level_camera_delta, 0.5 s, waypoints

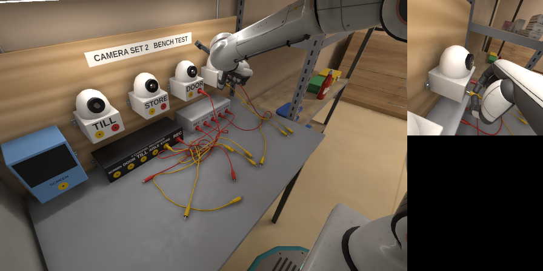R 99 361 809, -16 90 40, 68 -20 70, 0, tips 24 52 155, 26 77 157, 9 64 88, -14 61 79, -32 60 72. Base. Camera 1344, 0 63 78, 100 0 0

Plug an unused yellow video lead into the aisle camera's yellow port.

R492495503498499499501t507526485i506476483m500500500r500500500l500500500 B500500500
